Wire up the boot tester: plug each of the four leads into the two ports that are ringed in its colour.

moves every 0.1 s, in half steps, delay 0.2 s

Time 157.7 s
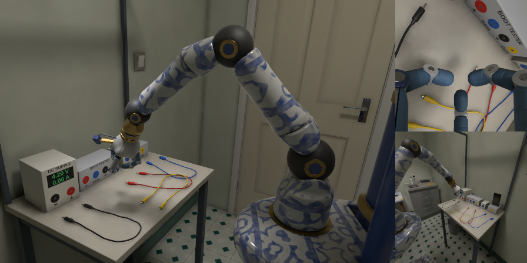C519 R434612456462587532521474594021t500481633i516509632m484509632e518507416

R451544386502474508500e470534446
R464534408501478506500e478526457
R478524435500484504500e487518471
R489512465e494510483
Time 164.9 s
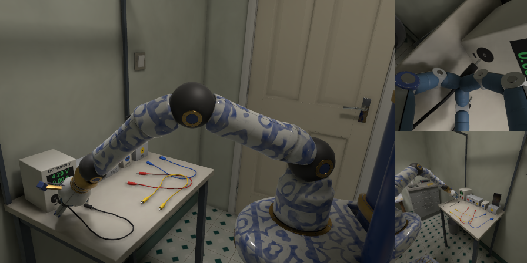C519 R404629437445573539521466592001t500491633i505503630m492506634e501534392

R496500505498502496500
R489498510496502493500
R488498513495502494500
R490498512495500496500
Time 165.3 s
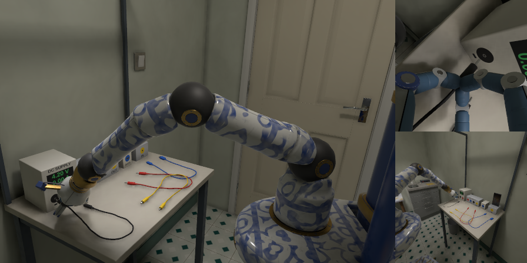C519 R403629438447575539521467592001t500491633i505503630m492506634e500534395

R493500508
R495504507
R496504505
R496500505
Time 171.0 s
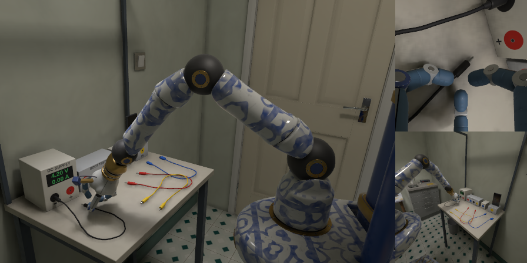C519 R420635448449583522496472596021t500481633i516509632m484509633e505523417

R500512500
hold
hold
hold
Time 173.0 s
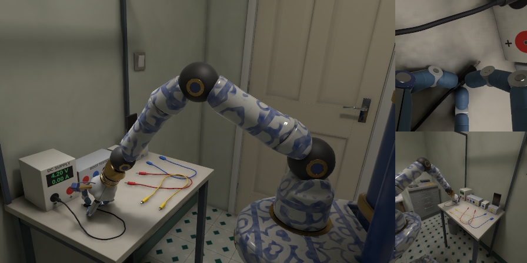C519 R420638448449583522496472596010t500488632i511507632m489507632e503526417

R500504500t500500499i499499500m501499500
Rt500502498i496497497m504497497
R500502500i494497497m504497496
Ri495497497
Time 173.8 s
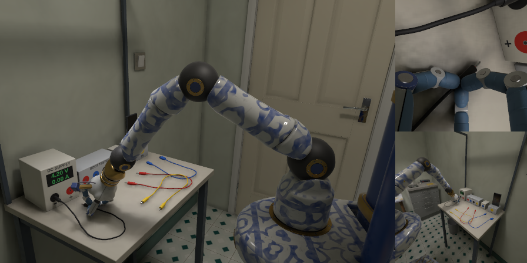C519 R420637448449583522496472596004t500489632i507505630m491506632e504525417

R517458538505502515500
R525466559510506524500
R531474574513506529500t500505497m506495495
R533476587512508523500i497498498m507495495
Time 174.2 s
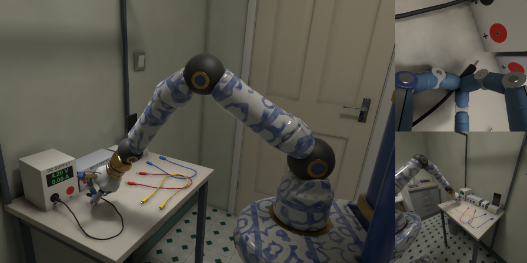C519 R423629456441576527502468595002t500490632i506503629m492506632e506520411

R536484596508510512500t500506496i496498497m508494494e494508510
R532492598502510499500t500505497i497498499m507495495e502498553
R525496593495508491500e515488587
R511502584495506489500
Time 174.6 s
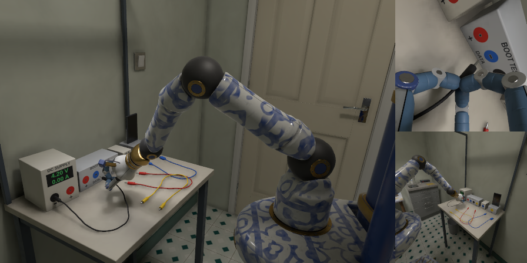C519 R430625475436569534510464593002t500490632i505503629m492506632e506521413

R497510569496504493500i496498498
R483516547498502496500
R478518527
R486512512
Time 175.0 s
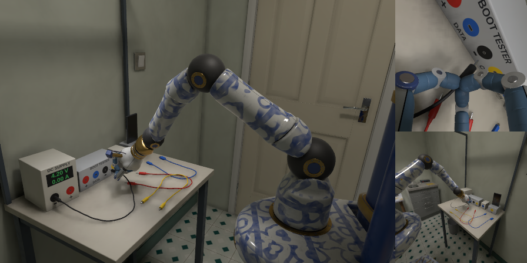C519 R430627490441573534512466593002t500490632i505503629m492506633e508523430

hold
R499498498
hold
hold
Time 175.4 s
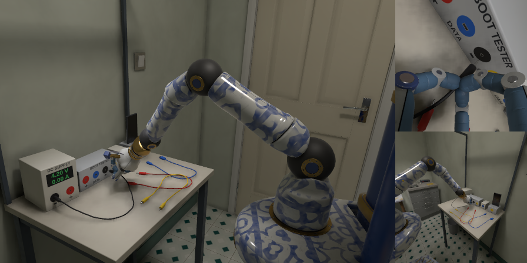C519 R428629492441573534511466593002t500490632i505503629m492506633e507525432

hold
R493500504499498498500
R486500507
R488502511499498498500
R492504506
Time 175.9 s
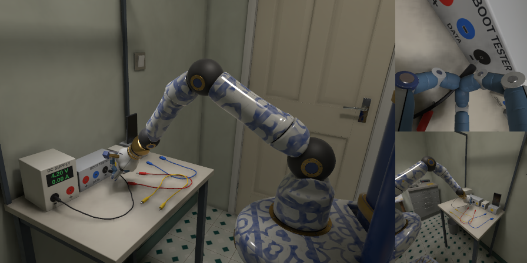C519 R427629493441574533510466594002t500490632i505503629m492506633e508525435

R494502505
R496500505
R495498503
R495498503
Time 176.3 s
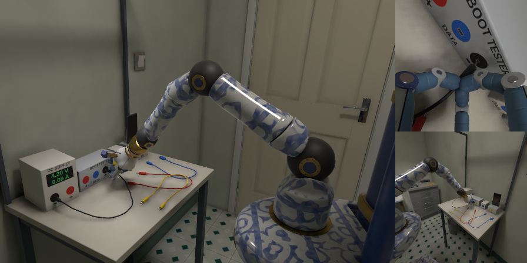C519 R425630494441574533510466594002t500490632i505503629m492506633e509526438

hold
R496498500t500506496m508494494
Rt500507496i495497497m509494493
Rt500508495i494497496m510493492
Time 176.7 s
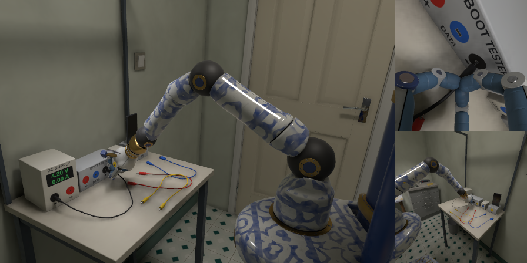C519 R425630494441574533510466594001t500490632i505503629m492506633e509526439

Rt500509494i492496495m512492491
R493500504t500513491i488493490m516490486
R488500506t500513490i488493489m517489484
R484500508t500514490i488493489
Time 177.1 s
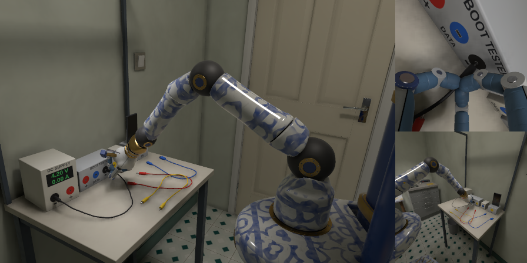C519 R424630494441574533510466594001t500490633i505503629m491506633e509527440

R483498506m518489484
R479498508
R479500511
R484500508
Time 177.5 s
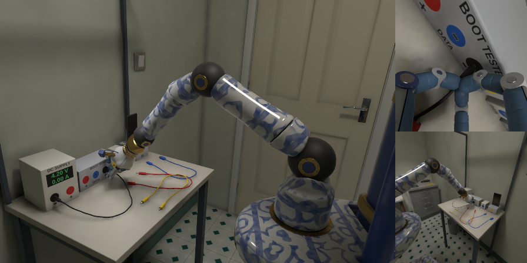C519 R423629495441574533509466594001t500491632i504503629m491506633e510528442

hold
R488498504
R494498501
R501498497
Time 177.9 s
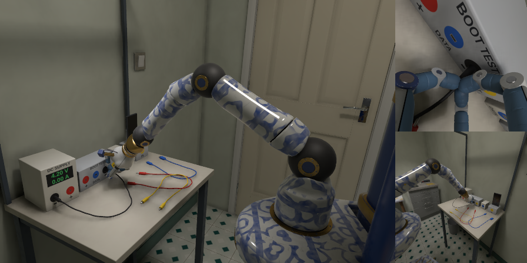C519 R422630495442574533509466594001t500490632i504503629m491506633e510528444

R504498495
R505498497
hold
Rt500514489i487492489m518488483
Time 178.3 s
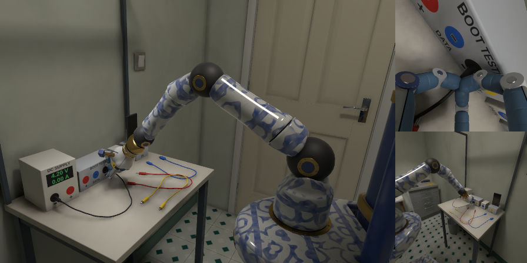C519 R423630495441574533510466594001t500491633i504503630m492506633e509528442

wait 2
R505498497t500508492i492495493m512491488
R509498495t500498497i503501499m501497495
R511498495t500491499i510505502m493502498
R511494495t500490501i511506503m491503500
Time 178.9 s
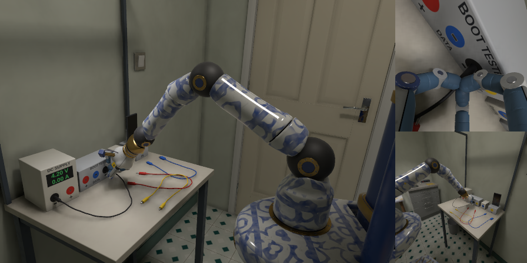C519 R423630495441574533510466594001t500491632i505503630m492506633e509527441

R511490495
R512484494m496502501
R517472489500498500500
R525462487501492502500e524462490
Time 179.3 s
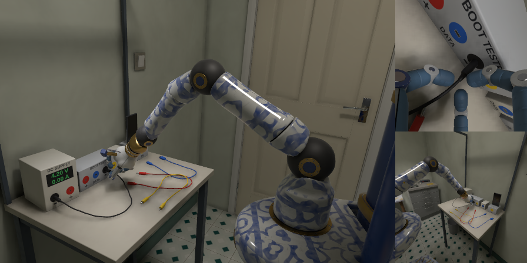C519 R426628493441574533510466594021t500481633i515509632m484509632e510524439

R544464484502476504500e534456496
R558468482503460505500t500501499
R560478485502448508500m501500500
R554488486502442508500t500501500
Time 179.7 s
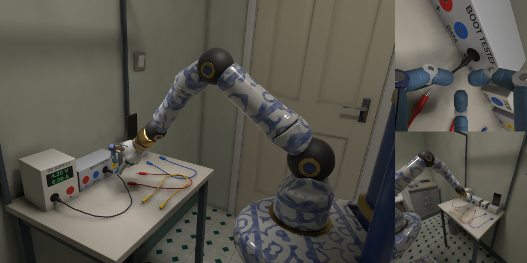C519 R434620490434572523495465593021t500481633i516509632m484509632e517515438

R547496487500438504500e528502546
R544498489498438501500e515512542
R540500491500438496500
R538500492502438490500
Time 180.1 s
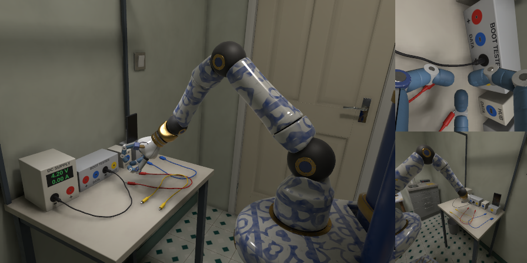C519 R444618486428569493457464583020t500482633i516509633m484509632e523514447

R540502491504438487500
R539502489506438486500
R542504485510438484500
R545508482512438485500
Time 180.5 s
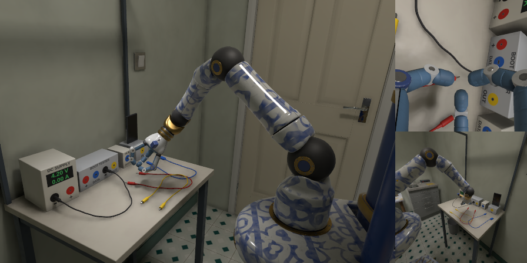C519 R453618483444575466423467554020t500482633i516509633m484509632e522519452

R545516473510442488500
R542524468507452492500
R527532466504470495500
R510532470502486499500
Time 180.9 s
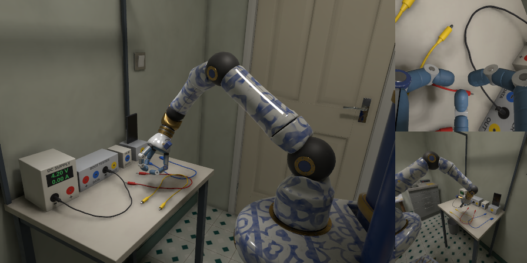C519 R463621477467582453406471516020t500482633i516509633m484509632e519521451

R501520484
R500506496
hold
R500500500
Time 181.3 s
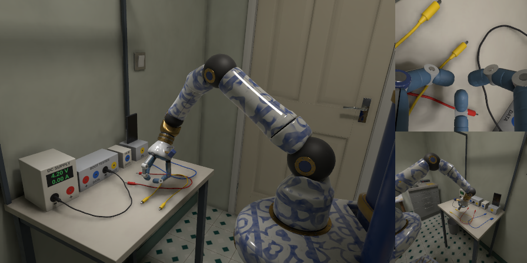C519 R464626473470583452405472510020t500482633i516509633m484509632e518522451

R499502498
R499512485
R500524469500498500500
R499536462502494499500
R497542463501494497500
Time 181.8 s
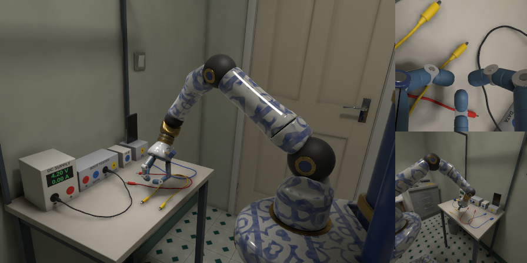C519 R464628471470582452405472510020t500482633i516509633m484509632e517523450

R498540474
R500532487500498500500
R502522495e498512510
R499514498
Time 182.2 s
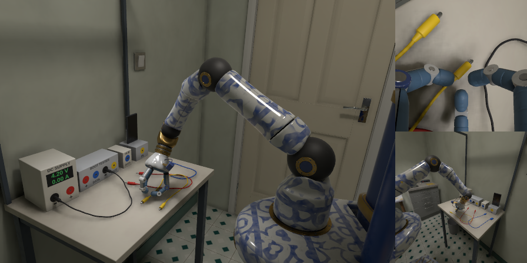C519 R464635464473583451404473507020t500482633i516509633m484509632e515525449

R500506500
Rt500499500m499500500
hold
hold
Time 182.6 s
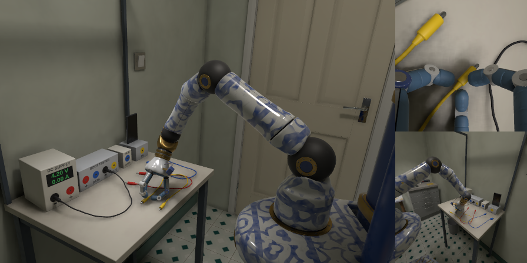C519 R464638464473583451404473506020t500483632i516509633m485510632e514527450

R496504502t500504501i496498500m503497501
hold
R496504502i496497500m503497500
R497504499t500504500i496497500m504497500
Rt500504500i496497500m504497500
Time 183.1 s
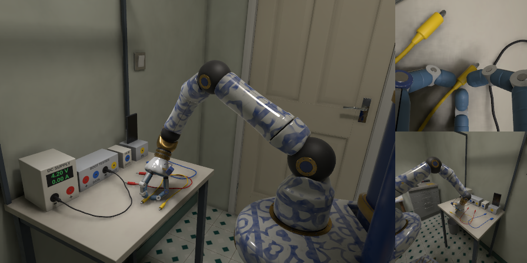C519 R464638464473583451404473506014t500486633i513507633m487508633e514527450

R499506498t500505500i500501500m504497500
R500506500t500499500i500501500m504497500
Rt500500499i499499499m501499499
Rt500503497i495496497m504497496
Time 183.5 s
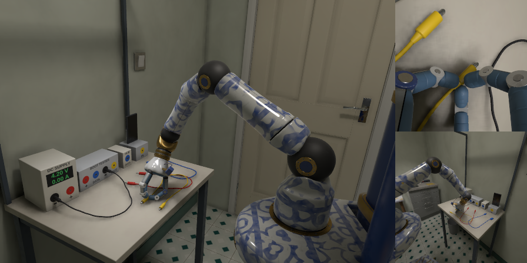C519 R464638464473583451404472506008t500489633i512507632m491506633e514527450

Ri494497497
R499502498
R499498498i497499500
R498484501i499499501
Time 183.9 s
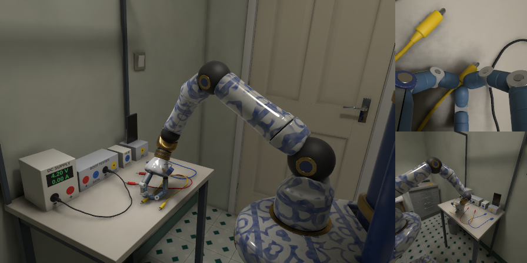C519 R464638464473583451404472506005t500489632i509505630m491505632e514527450

R496468506500504500500t500504498m505496496
R488456520496520502500i497498498m506496496
R478456536493534504500t500505497i496498497m506496495
R473466545491548509500i495497497m507495495
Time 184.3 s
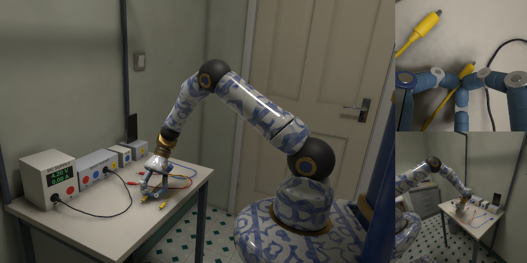C519 R463634465471583452404472509005t500489632i509505631m492506632e516524449

R473478545488558513500t500505497
R476486541489560514500i496498498m507494494
R479490538489558514500t500507496i495498497m508493493
R479494533492556515500m510493492
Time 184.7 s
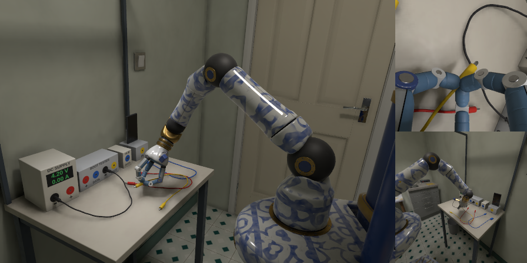C519 R457627474449577461417468545002t500490632i506503629m492506633e520521451

R479494533496556513500
R481496532498558510500t500507495i494497497
R478496531500558504500
R476496532500558500500
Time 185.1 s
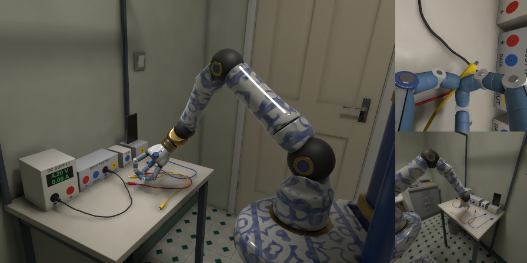C519 R451626482430569483446464576001t500491632i506503629m493506633e524517452

R473498531500558496500
R469498536499558494500
R462500540499554489500
R455506543497546490500
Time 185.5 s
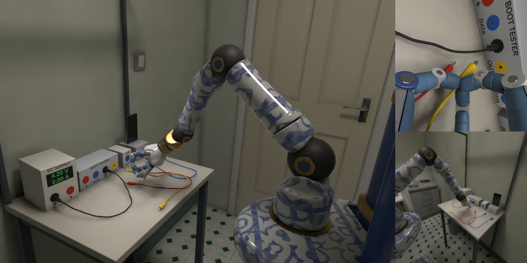C519 R446625491430570513482465592001t500491632i506503629m493506633e521516446

R451512545498536492500
R456518536500522496500
R463518524499510498500
R479512511
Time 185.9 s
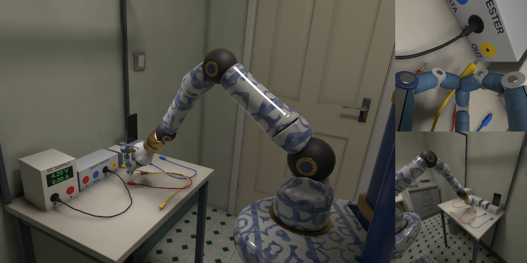C519 R437627501441575532509467594001t500491632i506503630m493506633e516522446

hold
R497498499503500501500t500506497i497499498m507494494
hold
R500500500
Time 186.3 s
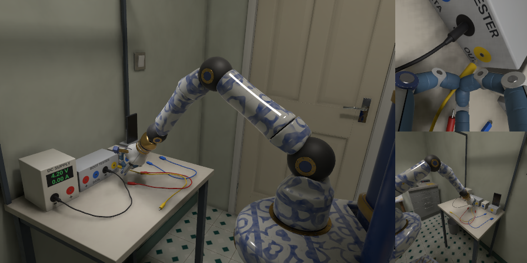C519 R434629503443575533511467594001t500491632i506503630m493506633e515524447

hold
hold
R489500501499502498500
R482500505499504498500
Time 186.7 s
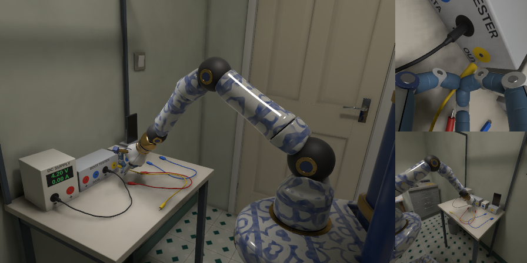C519 R433629503442574534511466593001t500491633i506503630m493507633e514524447

R487502509
R493504508
R494504505
R495502503
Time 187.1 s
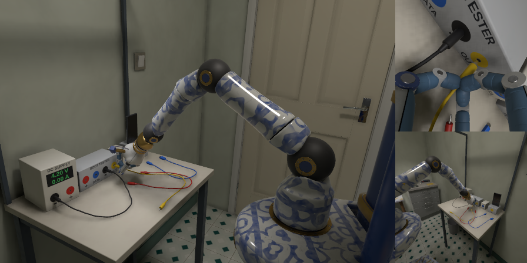C519 R431630504444575535513466593001t500491633i506503630m493507633e514527449

R495498503
R493496504
Rt500506496i496498498m508493494
Ri495497497m509492493
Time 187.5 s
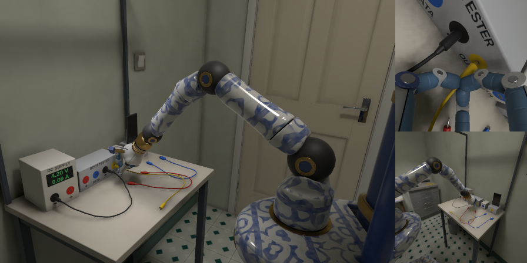C519 R430630505444575535513467593001t500491633i506503630m493507633e514527450

R496500500t500507495i494497496m510492492
Rt500508495i494496496m511492491
hold
Rt500510493i492495494m513491489
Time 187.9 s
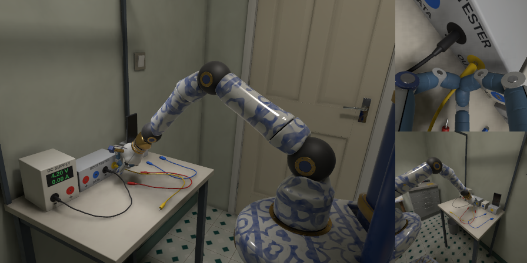C519 R429630505444575535513467593001t500491633i506503630m492506633e514528450

R490500503t500514489i486492488m518487482
R483500506t500515488i485491486m520487480
R478500509
R479500508m520486480
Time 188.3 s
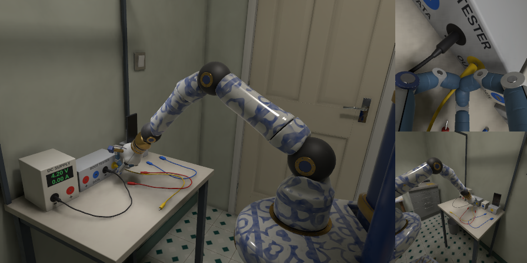C519 R428630505444575535513467593001t500491633i505503630m492506633e515529452

R479498508
hold
R486500503
R494500501
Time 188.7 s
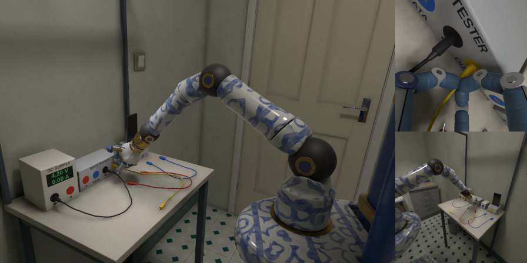C519 R428630506444576535513467593001t500490632i504502629m492506633e515530453

R501500497
R504500495
R504500495
Rt500514489i487492488m519487482
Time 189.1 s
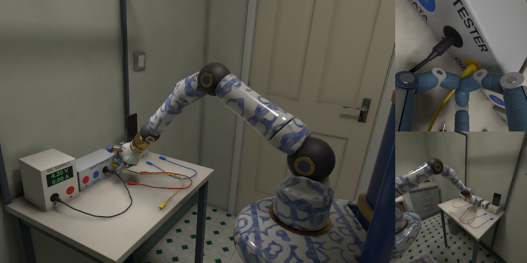C519 R428630505443575534513467593000t500491633i505503629m492506634e514528451

Rt500515489i486492488m519487481
Rt500516488i485491486m520486479
hold
Rt500512491i489493491m516488485
